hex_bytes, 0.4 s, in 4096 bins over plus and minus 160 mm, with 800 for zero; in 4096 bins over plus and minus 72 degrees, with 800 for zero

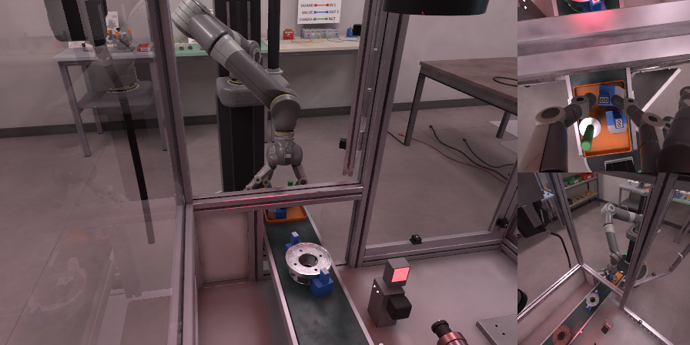R 74 607 917, 0 96 -27, -100 0 1, 25, tips 0 -25 176, 30 124 157, 0 23 178, -30 119 162. Base. Camera 695, 0 50 87, 100 1 0

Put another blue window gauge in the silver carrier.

7F2802846800800800FA88008677C58007D38228007497A98007EC816800800800
